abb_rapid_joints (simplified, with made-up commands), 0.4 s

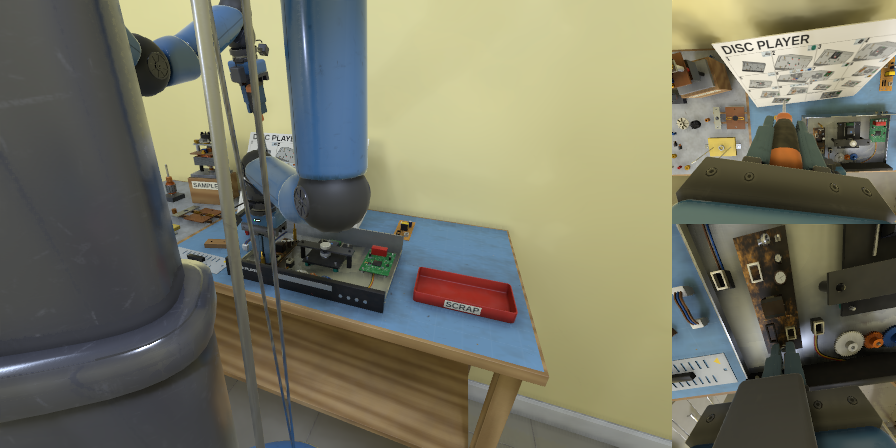R joints -16 -14 104 0 -90 51, 337 -143 38, 0 1 -100, -58 -81 0, 8. L joints -35 50 69 0 -105 167, 612 -160 359, 20 -14 -97, -75 -66 -6, 30. Torso joints 793. Base. Camera -338 -132 436, 87 -24 -43, -26 -96 1
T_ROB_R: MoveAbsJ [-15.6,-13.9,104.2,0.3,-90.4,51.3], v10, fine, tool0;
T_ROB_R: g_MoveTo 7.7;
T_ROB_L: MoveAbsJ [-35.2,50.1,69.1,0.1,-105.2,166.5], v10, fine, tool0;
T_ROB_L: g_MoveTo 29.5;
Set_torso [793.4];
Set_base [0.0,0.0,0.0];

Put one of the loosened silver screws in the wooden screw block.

T_ROB_R: MoveAbsJ [-15.6,-14.2,106.9,0.3,-92.8,51.4], v40, fine, tool0;
T_ROB_R: g_MoveTo 7.4;
T_ROB_L: MoveAbsJ [-35.2,50.1,69.2,0.1,-105.3,166.5], v10, fine, tool0;
T_ROB_L: g_MoveTo 0.1;
Set_base [-0.1,0.0,0.0];
